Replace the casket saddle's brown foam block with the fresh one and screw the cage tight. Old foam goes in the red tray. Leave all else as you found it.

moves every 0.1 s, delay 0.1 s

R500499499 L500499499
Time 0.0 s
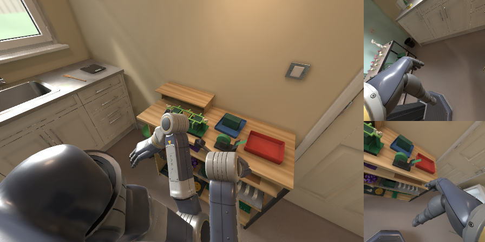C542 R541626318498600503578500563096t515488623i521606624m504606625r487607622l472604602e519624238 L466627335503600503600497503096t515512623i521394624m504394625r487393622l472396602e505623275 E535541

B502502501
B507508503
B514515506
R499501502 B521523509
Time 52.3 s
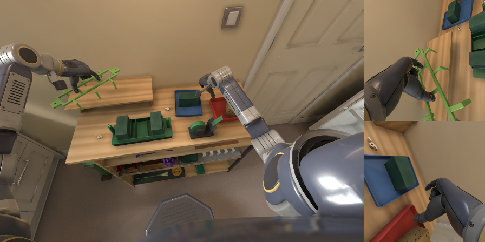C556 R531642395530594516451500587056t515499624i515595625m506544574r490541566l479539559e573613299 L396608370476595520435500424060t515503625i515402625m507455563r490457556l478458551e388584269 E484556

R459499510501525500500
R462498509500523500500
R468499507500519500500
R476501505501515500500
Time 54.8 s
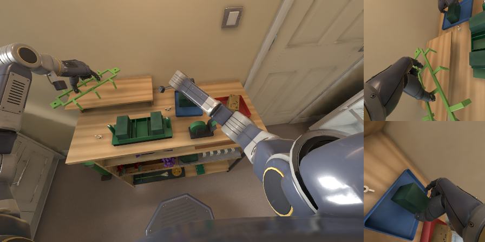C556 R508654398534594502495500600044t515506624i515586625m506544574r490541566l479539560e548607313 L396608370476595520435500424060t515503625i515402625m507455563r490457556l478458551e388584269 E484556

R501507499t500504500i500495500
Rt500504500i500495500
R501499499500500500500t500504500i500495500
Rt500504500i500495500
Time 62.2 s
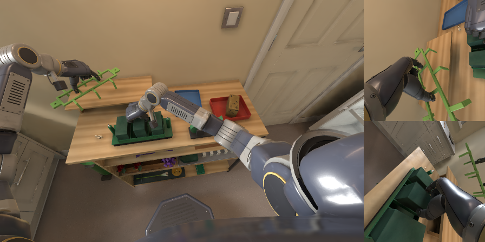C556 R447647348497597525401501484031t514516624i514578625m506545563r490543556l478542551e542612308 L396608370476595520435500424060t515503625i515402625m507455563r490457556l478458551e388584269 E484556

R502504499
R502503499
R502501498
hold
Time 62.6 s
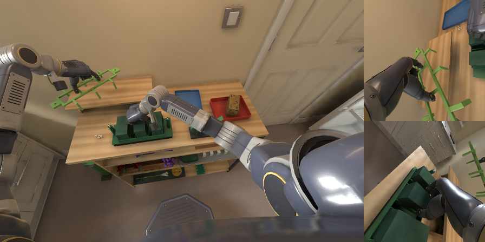C556 R447650347497597525401501484031t514516624i514578625m506545563r490543556l478542551e542612308 L396608370476595520435500424060t515503625i515402625m507455563r490457556l478458551e388584269 E484556

hold
Rt499513498i502486498
Rt500504500i501495500
R502496499t500499500i500501500
R502493499t500498500i500502500
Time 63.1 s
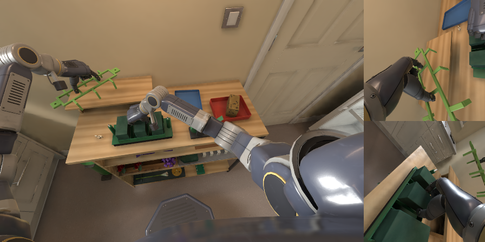C556 R447650347497597525401501484032t515515624i515579626m506545563r490543556l478542551e542613308 L396608370476595520435500424060t515503625i515402625m507455563r490457556l478458551e388584269 E484556

R501484500t500497500i500502500
R502476500t500496500i500502500
R503472500t500489500i500510500m500499505r500498504l500499502
R507472502i500509500m500499506r500499504l501498505
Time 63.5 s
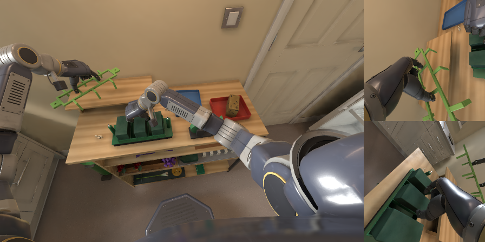C556 R448640348497597525401501484041t514509624i514585626m506544564r490542557l478541552e542610311 L396608370476595520435500424060t515503625i515402625m507455563r490457556l478458551e388584269 E484556

R516479509501500500500m500500506r500498507l500499504
R525487516m500500506r500500504 L503499498500501500500
R535494522501500500500m500500505r500500503l500500502 L512503494500504500500
R541499527502500501500r500500502e523500500 L523508489500508500500
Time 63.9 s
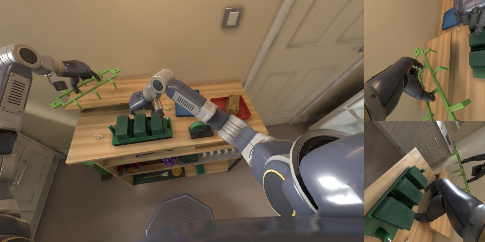C556 R456634353497596526401501484050t515502624i514591626m506544571r490541563l478540556e545609312 L397609369476595521434500425060t515503625i515402625m507455563r490457556l478458551e388584269 E484556

R544501528502500501500m500500502r500500502l501500502 L532512484500512500500
R544501529502500501500r500500502 L537514481500515500500
R543501529502500500500l501500502 L540516480500516500500
R543501528502500500500r500499501 L540516480500516500500
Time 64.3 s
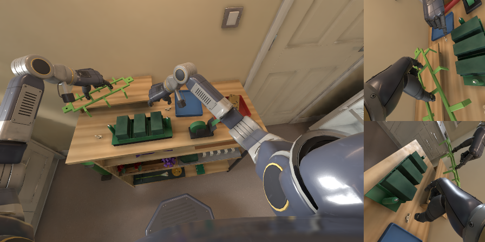C556 R474635366495596529401500484050t514502624i514591626m506544574r490541565l478540558e555609311 L411614363481595525421500439060t515503625i515402625m507455563r490457556l478458551e389590265 E484556

R543501529502500500500 L539516481500516499500
R542501528502500500500l500499501 L539516481500516499500e506511496
R538502525502500501500 L540516480500516500500
R532505521 L539515480500515500500
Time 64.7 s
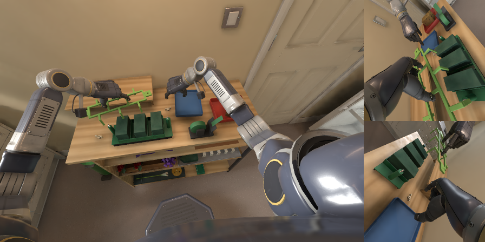C556 R494636381494594532401500483050t514502624i514591626m506544574r490540566l479539560e563608310 L431623354488595530407500463060t515503625i515402625m507455563r490457556l478458551e393599262 E484556

R519510512 L537515481500515500500
R507514503 L533514483500514500500
R501510499 L523513488499510499500
L512512493499505499500
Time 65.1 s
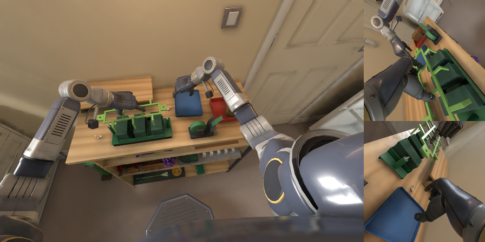C556 R499641384494594532401500483050t514502624i514591626m506544574r490540566l478539560e563608310 L445630347495595531402500482060t515503625i515402625m507455563r490457556l478458551e396603262 E484556

R499499499 L505506497500502500500
hold
L500499499
hold
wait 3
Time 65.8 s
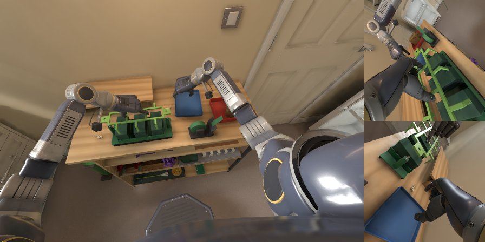C556 R499641384494594533401500483050t514502624i514591626m506544574r490540566l478539560e563608310 L447632347495595531401500484060t515503625i515402625m507455563r490457556l478458551e397604261 E484556

hold
hold
L499500499
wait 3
L500505498
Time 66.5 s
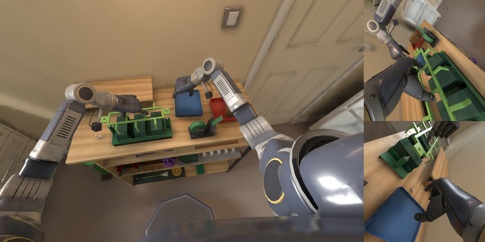C556 R499641384494594533401500483050t514502624i514591626m506544574r490540566l478539560e563608310 L446632347495595531401500484060t515503625i515402625m507455563r490457556l478458551e397604261 E484556

L499511498
L499514499500499500500
L500515499e501503497
L500515498
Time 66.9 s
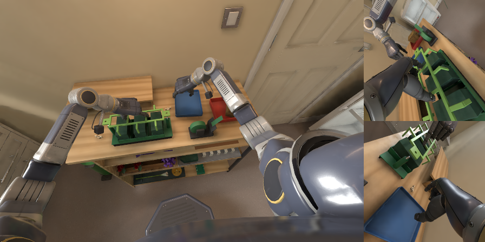C556 R499641384494594533401500483050t514502624i514591626m506544574r490540566l478539560e563608310 L446638347495595531401500483060t515503625i515402625m507455563r490457556l478458551e398606259 E484556

L500513499
L501511499
L501508499
L500506499
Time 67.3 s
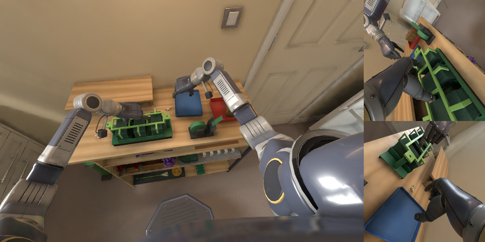C556 R499641384494594533401500483050t514502624i514591626m506544574r490540566l478539560e563608310 L446643347495595531401500483060t515503625i515402625m507455563r490457556l478458551e399608258 E484556

L500504499
L500503498
L500503498
L500502499
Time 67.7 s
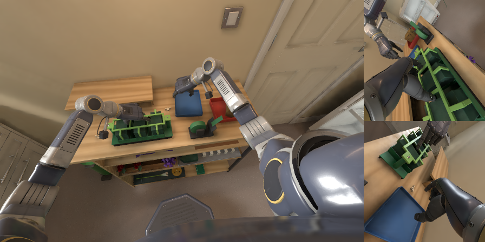C556 R499641384494594533401500483050t514502624i514591626m506544574r490540566l478539560e563608310 L446645346495595531401500483060t515503625i515402625m507455563r490457556l478458551e399609258 E484556

hold
L500501499
hold
hold
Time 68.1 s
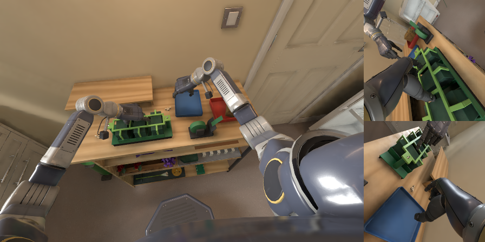C556 R499641384494594533401500483050t514502624i514591626m506544574r490540566l478539560e563608310 L446645347495595531401500483060t514504625i515402625m507455563r490457556l478458551e399609258 E484556

L500500499t500491501i500510502
L500498499t501500500i500501500
L500495499t500502500i500499500
L501490499t500502500i500497500
L501485499t500503500i500496500
L500484499t500503499i500496499m500501503r500501502l500501501
